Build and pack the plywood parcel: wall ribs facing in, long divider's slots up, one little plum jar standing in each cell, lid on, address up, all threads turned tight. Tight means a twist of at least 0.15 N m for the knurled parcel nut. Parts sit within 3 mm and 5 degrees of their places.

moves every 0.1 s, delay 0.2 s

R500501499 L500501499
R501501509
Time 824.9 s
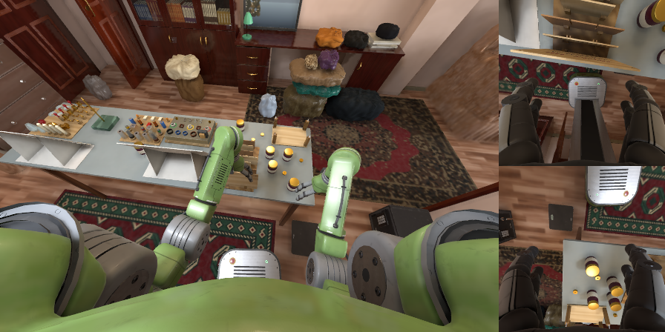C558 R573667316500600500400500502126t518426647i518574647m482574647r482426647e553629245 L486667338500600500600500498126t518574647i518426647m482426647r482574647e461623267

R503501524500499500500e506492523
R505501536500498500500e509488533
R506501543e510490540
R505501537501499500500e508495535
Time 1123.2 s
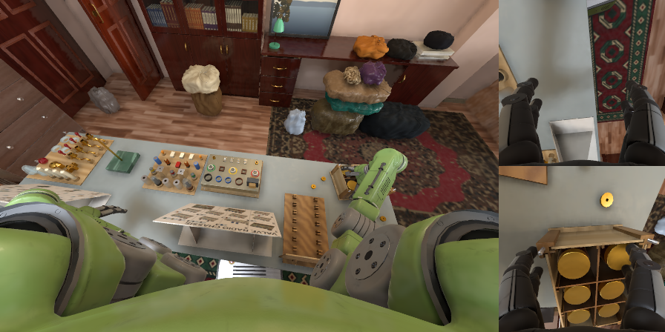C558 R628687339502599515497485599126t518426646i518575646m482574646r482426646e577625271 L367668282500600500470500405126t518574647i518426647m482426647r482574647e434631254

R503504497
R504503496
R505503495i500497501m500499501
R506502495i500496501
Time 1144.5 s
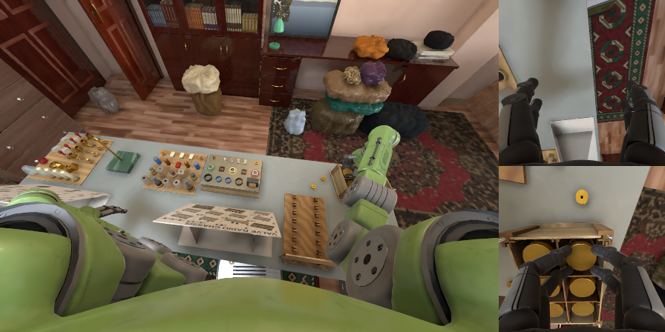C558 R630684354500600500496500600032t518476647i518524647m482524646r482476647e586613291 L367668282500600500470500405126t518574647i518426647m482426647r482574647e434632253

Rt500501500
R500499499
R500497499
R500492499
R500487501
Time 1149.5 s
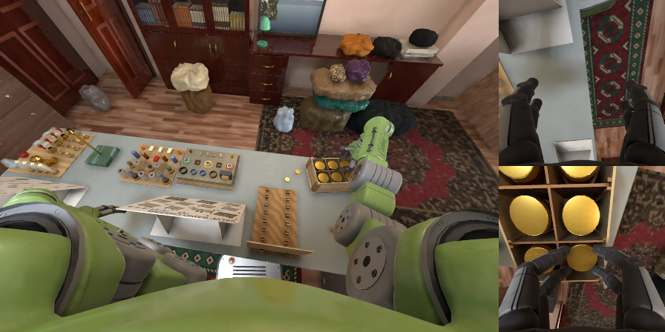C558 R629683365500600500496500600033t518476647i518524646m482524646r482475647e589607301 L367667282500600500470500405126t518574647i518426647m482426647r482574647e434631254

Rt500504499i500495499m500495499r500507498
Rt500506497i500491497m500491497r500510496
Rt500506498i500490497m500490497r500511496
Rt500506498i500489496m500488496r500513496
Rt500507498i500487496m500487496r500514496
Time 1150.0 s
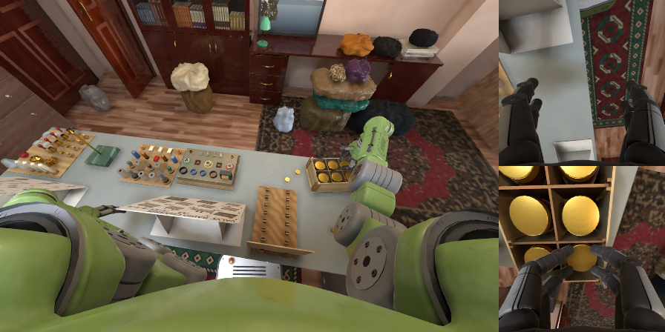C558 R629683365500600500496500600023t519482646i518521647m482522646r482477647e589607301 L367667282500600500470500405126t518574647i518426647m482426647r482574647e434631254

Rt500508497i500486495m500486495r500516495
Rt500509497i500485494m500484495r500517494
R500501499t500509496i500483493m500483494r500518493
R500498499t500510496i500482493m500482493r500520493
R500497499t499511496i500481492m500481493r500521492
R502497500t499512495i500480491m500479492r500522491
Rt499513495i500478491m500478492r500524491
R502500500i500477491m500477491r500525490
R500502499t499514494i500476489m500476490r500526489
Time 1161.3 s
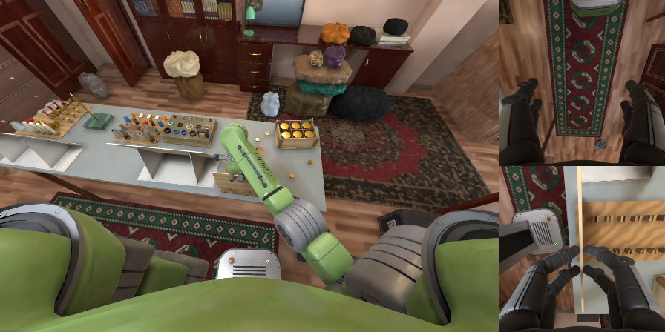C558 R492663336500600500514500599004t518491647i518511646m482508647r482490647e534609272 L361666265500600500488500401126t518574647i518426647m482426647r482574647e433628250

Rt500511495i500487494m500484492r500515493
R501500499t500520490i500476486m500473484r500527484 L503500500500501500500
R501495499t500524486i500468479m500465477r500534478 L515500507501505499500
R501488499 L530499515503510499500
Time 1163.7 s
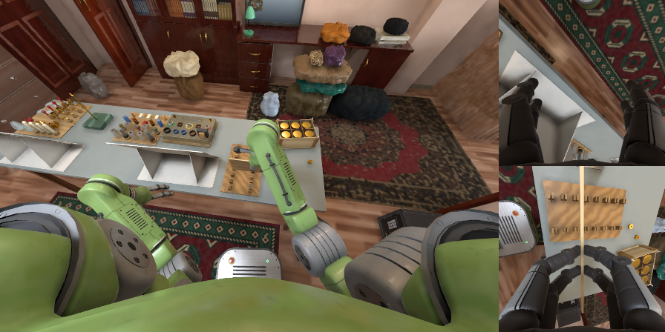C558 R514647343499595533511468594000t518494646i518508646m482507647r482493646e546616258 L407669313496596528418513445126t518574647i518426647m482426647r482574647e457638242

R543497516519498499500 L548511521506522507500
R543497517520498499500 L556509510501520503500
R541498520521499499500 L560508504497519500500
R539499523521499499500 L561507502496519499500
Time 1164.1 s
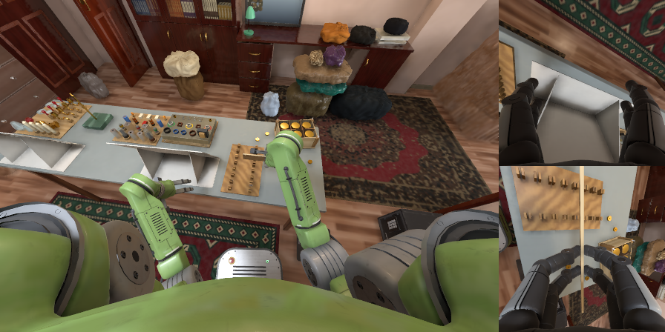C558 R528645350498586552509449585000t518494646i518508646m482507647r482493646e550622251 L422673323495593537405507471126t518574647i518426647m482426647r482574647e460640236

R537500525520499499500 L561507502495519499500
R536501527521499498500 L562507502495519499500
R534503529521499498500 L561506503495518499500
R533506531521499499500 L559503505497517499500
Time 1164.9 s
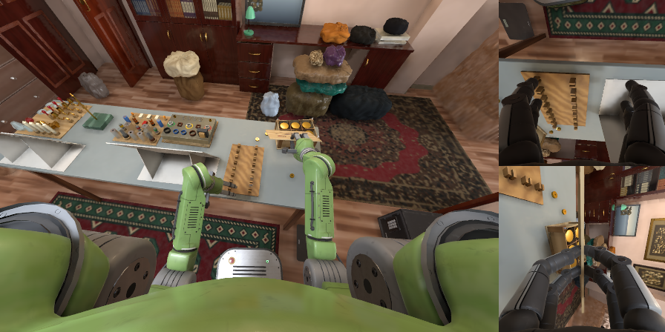C558 R558646375496543590503410543000t518494646i518508646m482507647r482493646e553636244 L473676328511595528402506519126t518574647i518426647m482426647r482574647e453641239

R525521534518500499500 L545487523507509498500
R523521533518500499500 L544487523508509498500
R521520529516500499500 L542487522507508498500
R518517525513500499500 L540488520507507498500
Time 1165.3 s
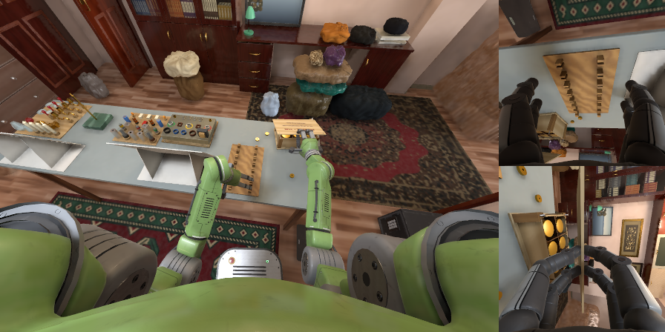C558 R568653388496522598502402522000t518494646i518508646m482507647r482494646e554641250 L489671337516593534405505531126t518574647i518426647m482426647r482574647e454641247

R513513519510501499500 L540488520507507497500
R508508512507501499500 L542487521507508497500
R503504505 L543486523508508498500
L543486523508508498500
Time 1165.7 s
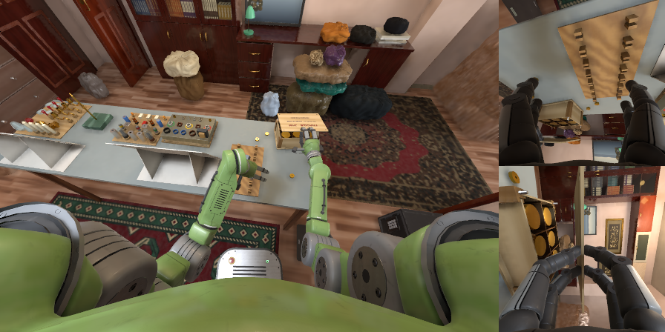C558 R574659398497504600500400504000t518494646i518508646m482507647r482494646e557646261 L509665347523588541409504542126t518574647i518426647m482426647r482574647e461640258

R499501499 L541487521507508498500
L537489519507508498500
L527492514505506499500
L517495509503503499500
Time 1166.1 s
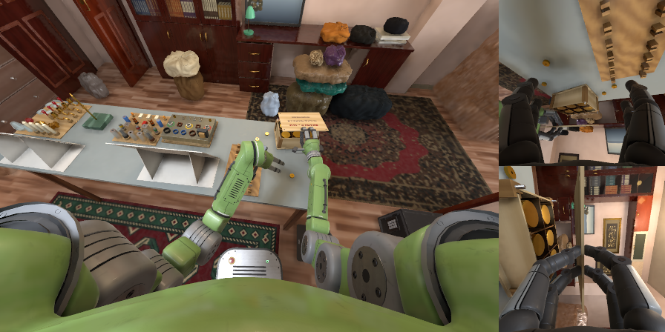C558 R575659398497504600500400504000t518494646i518508646m482507647r482494646e557646261 L526660356529584546415501552126t518574647i518426647m482426647r482574647e468638267

L507497504502501499500
hold
hold
hold
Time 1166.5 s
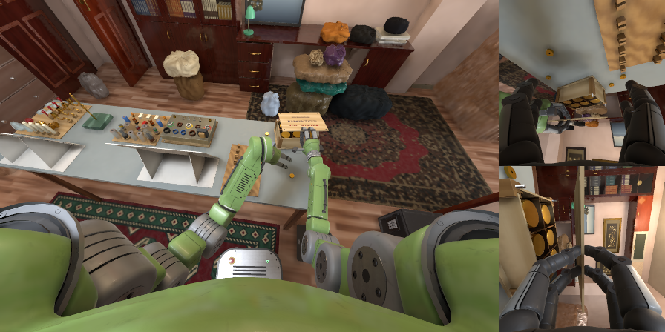C558 R575659398497504600500400504000t518494646i518508646m482507647r482494646e557646261 L531658359531582548416500554126t518574647i518426647m482426647r482574647e471637270

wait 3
Rt500521488i500468479r500531480
R498500499
hold
R498500499
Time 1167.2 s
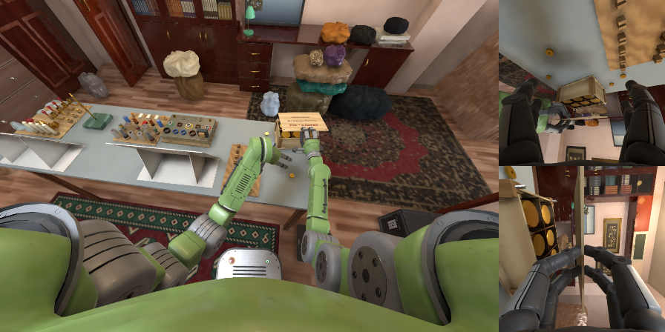C558 R575659398497504600500400504000t518494646i518508646m482507647r482494646e557646261 L531658359531582548416500554126t518574647i518426647m482426647r482574647e471637270

L499500499
hold
R499502501501500500500
R499506505502500500500
R499511510503500500500
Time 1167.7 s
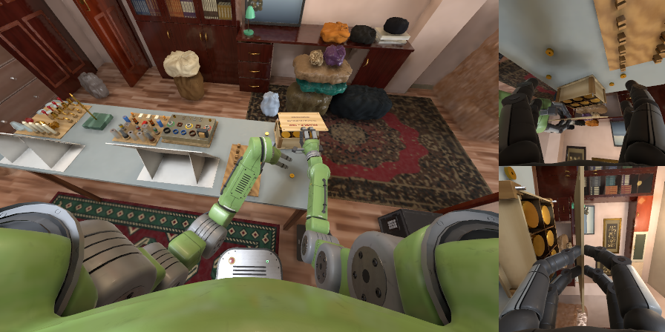C558 R574659398497504600500400504000t518494646i518508646m482507647r482494646e557646262 L530658359531582548416500554126t518574647i518426647m482426647r482574647e471637270

R498517514503499499500
R498519515503499499500
R499519512503500499500
R500517508e504490518
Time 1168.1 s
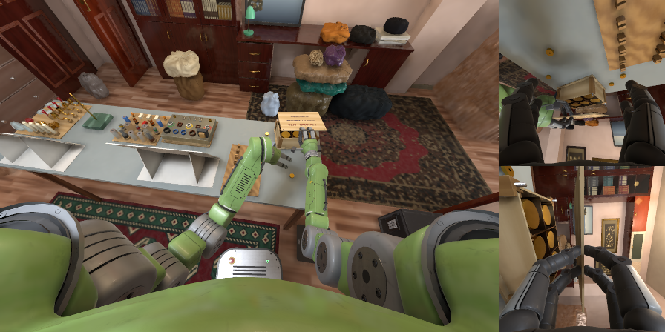C558 R574663402496500600500400500000t518494646i518508646m482507647r482494646e558646267 L530658359531582548416500554126t518574647i518426647m482426647r482574647e471637270

R499514503
R499510500
R499507499
R499503499
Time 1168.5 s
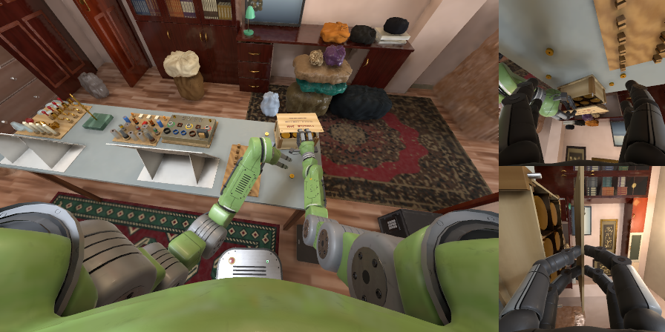C558 R574671406496498600499400498000t518494646i518508646m482507647r482494646e560643274 L530659359531582548416500554126t518574647i518426647m482426647r482574647e470637269

R499502499
hold
hold
R500505499
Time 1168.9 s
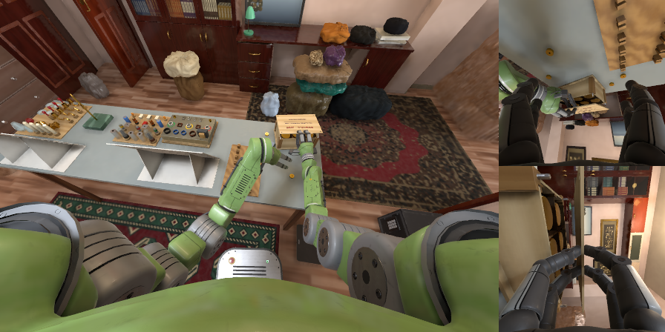C558 R574672406496498600499400498000t518494646i518508646m482507647r482494646e560643274 L530659359531582548416500554126t518574647i518426647m482426647r482574647e470637269

R500509498501500499500
R500509498
R499506499
R499506499
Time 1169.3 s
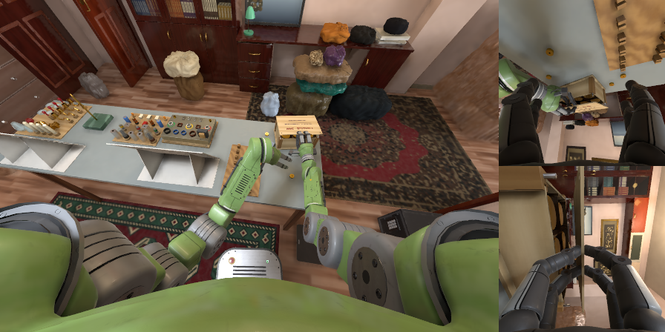C558 R574675406496498600498400498000t518494646i518508646m482507647r482494646e560642276 L530659359531582548416500554126t518574647i518426647m482426647r482574647e470637269

R499506499
R499505499
R499505499
R499505499
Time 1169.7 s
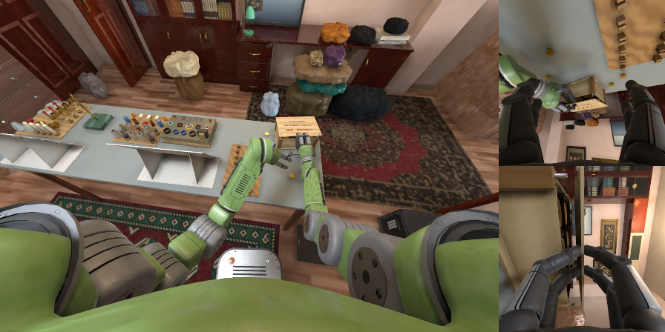C558 R574677406496497600498400497000t518494646i518508646m482507647r482493646e561642277 L530659359531582548416500554126t518574647i518426647m482426647r482574647e470637269

hold
R499501500
hold
hold
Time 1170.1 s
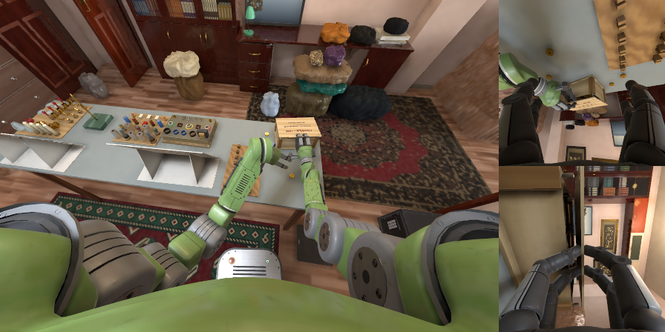C558 R574678406496498600498400497000t518494646i518508646m482507647r482494646e561641278 L530659359531582548416500554126t518574647i518426647m482426647r482574647e470637269

hold
R499499499t500511495i500482491m500481491r500517492
R499498499t500501500i500499500m500499500r500501500
R499498495t500499500i500501500m500501500r500499500
R500499491t500499499i500501499m500501499r500499499
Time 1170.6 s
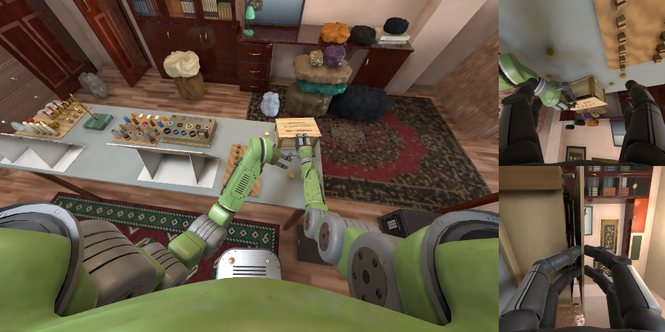C558 R574678406496498600498400498000t518494646i518508646m482508647r482493647e561641278 L530659359531582548416500554126t518574647i518426647m482426647r482574647e470637269

R500503491t500498499i500501499m500501499r500499499
R500506495t500498499i500502499m500502499r500498499
R499510497t500494500i500505500m500506500r500494500
R499510499i500504501m500505500r500494500
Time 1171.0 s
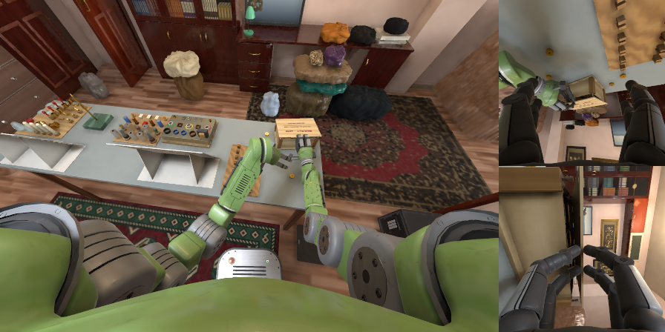C558 R575679403496498600498400497004t518491646i518511646m482510647r482490646e560643276 L530659359531582548416500554126t518574647i518426647m482426647r482574647e470637270

R499509499m500503500
R499506497
R499502489r500501500
R500498484
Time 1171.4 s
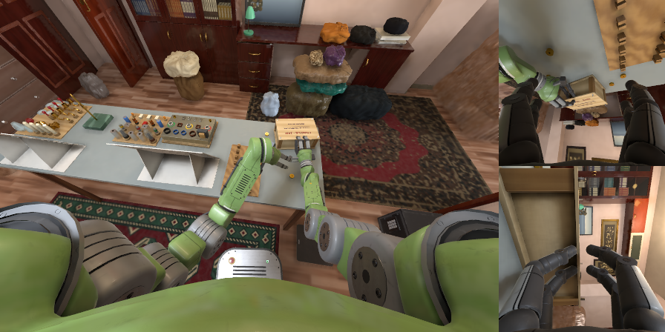C558 R574682403496497600498400497014t518485646i518515647m482514647r482484646e561642278 L530659359531582548416500554126t518574647i518426647m482426647r482574647e470637269

R500498486
hold
hold
L499501500
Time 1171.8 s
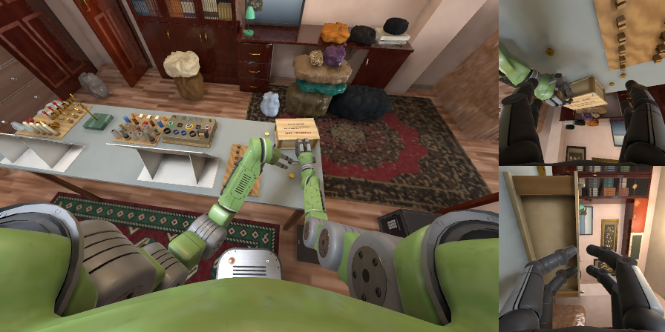C558 R575682398496498600498400498014t518485646i518515647m482514647r482485646e560644272 L530659359531582548416500554126t518574647i518426647m482426647r482574647e470637270

hold
hold
R499492496t500497501i500503500m500504500r500497500 Lt500497500i500503500m500503500r500497500
R499482493t500491501i500509500m500509500r500491500 Lt500492500i500508500m500508500r500492500
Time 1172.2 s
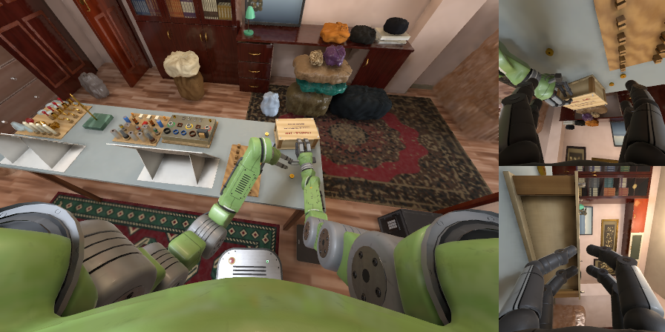C558 R575682398496498600498400497014t518485646i518515647m482514647r482485646e560644271 L530659359531582548416500554126t518574647i518426647m482426647r482574647e470637269

R499467492t500488500i500512500m500512500r500488500 Lt500488500i500512500m500512500r500488500
R499456492499499500500 Lt500490500i500511500m500511500r500489500
R503458490497499497500 Lt500492500i500511500m500511500r500489500
R509466488495500493500 Lt500494500i500511500m500511500r500489500
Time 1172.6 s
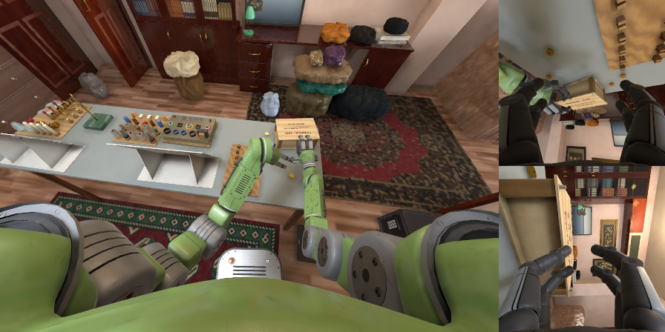C558 R574670396496498600498400498035t518474646i518525647m482525647r482475646e558647262 L530659359531582548416500554108t518562647i518438647m482438647r482562647e470637269

R513475486493499490500 Lt500495500i500511500m500511500r500489500
R522485478488498484500 Lt500494500i500511500m500511500r500489500
R530496467482497478500 Lt500493500i500511500m500511500r500489500
R538503459478495473500 Lt500492500i500511500m500511500r500489500
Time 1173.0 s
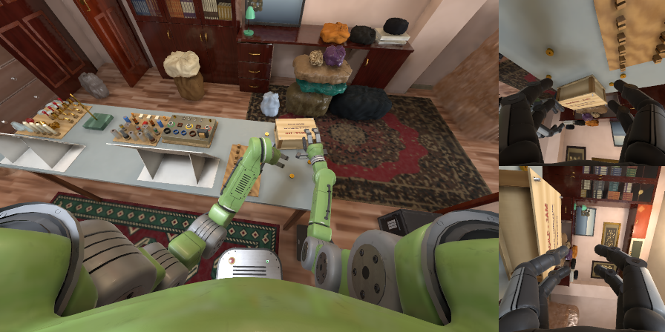C558 R580658390494510599484402509039t518473646i518527647m482527647r482473646e557648255 L530659359531582548416500554087t518554647i518451647m482451647r482549647e471637270

R541506454475493472500 Lt500492500i500512500m500512500r500488500
R542506451474490472500 Lt500491500i500512500m500512500r500488500
R543506450474487472500 L500501498t500491500i500512500m500512500r500488500
R542504450474483474500 L506503489495494499500t500491500i500505500m500505500r500495500
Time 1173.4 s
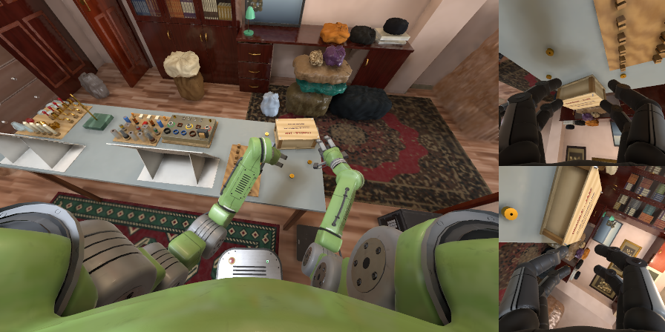C558 R594660374496539592451419532039t518473646i518527647m482527647r482473646e557647251 L530659359531582548416500554066t518545647i518463647m482463647r482537647e470637270

R541503450473481476500 L514505477488486498500t500488500i500504500m500504500r500496500
R542500450473479477500e528491522 L522507465482479498500t500498499i500504499m500504499r500496499
R542500450473477479500e531489523 L528509457479474498500t500492498i500515496m500515496r500485496
R542498450473474481500e535486523 L531510452478470499500t500496500i500501500m500501500r500499500
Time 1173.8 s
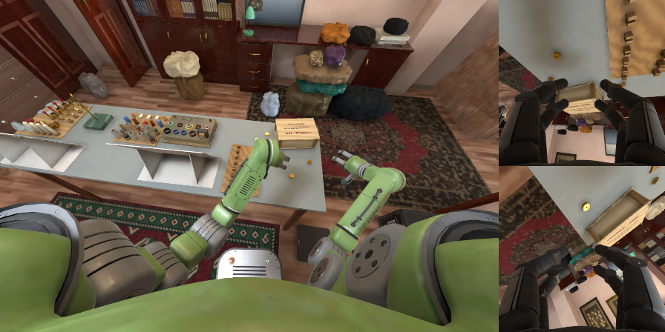C558 R612662353497570571420456540039t518473646i518527647m482527647r482473646e562644254 L534660353527586543410507543045t518533647i518471647m482471647r482529647e472636270

R541497450472473484500 L532510451478468500500
R541496451472472487500 L531511451479467502500t500498501
R541495452473471489500 L531510452479467504500
R538494455475472492500 L528509456482470505500
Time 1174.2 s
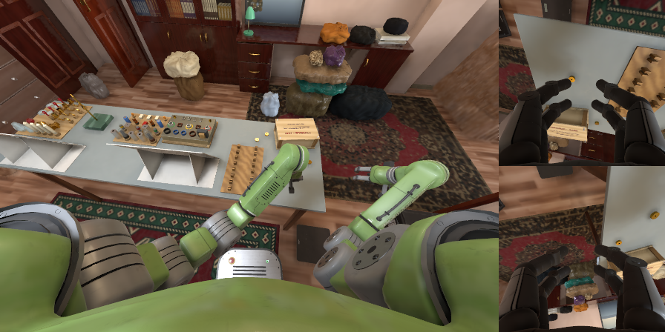C558 R631662329498594535401493514039t518473646i518527647m482527647r482473646e578638264 L548665331512597521401514492038t518528647i518474647m482474647r482526647e485631271

R534495459477474495500 L523508462486474505500
R524497471482481497500 L515506473490482504500
R512498482489488498500 L508504485494490502500
R503499492495494499500 L502502493
